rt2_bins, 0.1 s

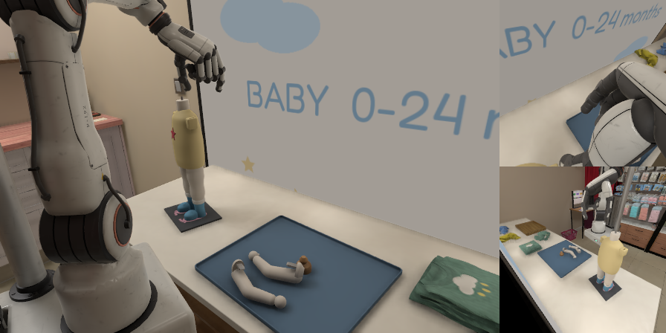R 468 368 482, 19 29 -94, 72 -69 -6, 50, tips 21 17 177, 21 114 178, 8 62 106, -14 57 94, -30 55 85. Base. Camera 40 -557 618, 49 79 -37, 84 -55 -6

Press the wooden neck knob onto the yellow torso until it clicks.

0 134 116 126 127 131 143 181 128 131 128 128 129 128 128 128 128 128 128 128 128 128 128 128 128 128
